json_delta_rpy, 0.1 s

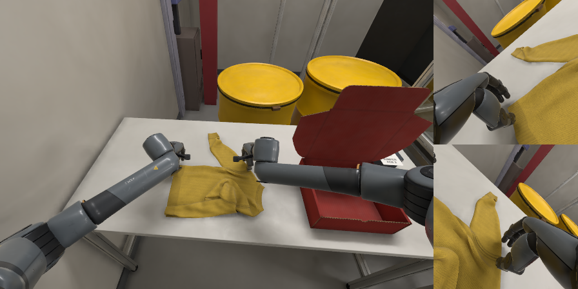R 635 -57 50, 0 0 -100, 98 17 0, 34, tips 17 22 124, 26 72 125, 6 72 125, -15 72 121. L 611 225 44, -2 0 -100, -100 -4 2, 33, tips 17 -22 123, 26 -71 124, 6 -72 124, -15 -72 121. Base. Head 7 46. Camera 130 10 669, 69 8 -72, 12 -99 0

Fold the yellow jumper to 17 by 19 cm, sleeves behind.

{"right": {"position": {"x": 6.0, "y": 4.6, "z": -1.1}, "rotation": {"roll": 0.0, "pitch": 0.1, "yaw": 0.4}, "grip": 0.37}, "left": {"position": {"x": 0.1, "y": -0.3, "z": -1.5}}}
